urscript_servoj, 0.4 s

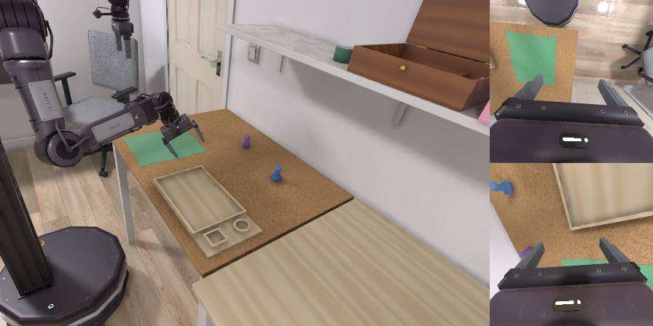R joints -1 22 -18 106 -3 -77 -51, 513 -228 113, 44 -17 -88, -87 17 -47, 110. L joints 136 46 -128 116 -74 26 153, 433 223 362, 0 0 -100, 0 100 0, 110. Torso joints 829. Base. Camera 51 -1122 709, 54 64 -54, 80 -58 11
servoj([-0.0140, 0.3797, -0.3205, 1.8561, -0.0581, -1.3459, -0.8838]) # right
rq_move(0) # right
servoj([2.3752, 0.8054, -2.2370, 2.0327, -1.2998, 0.4518, 2.6776]) # left
rq_move(0) # left
set_torso([0.829])
set_base([0.000, 0.000, 0.0000])

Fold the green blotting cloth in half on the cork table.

servoj([0.0722, 0.1732, -0.3015, 1.7738, -0.0496, -1.5389, -1.0704]) # right
servoj([2.3741, 0.8064, -2.2374, 2.0338, -1.2985, 0.4502, 2.6783]) # left
set_base([0.000, 0.000, 0.0002])
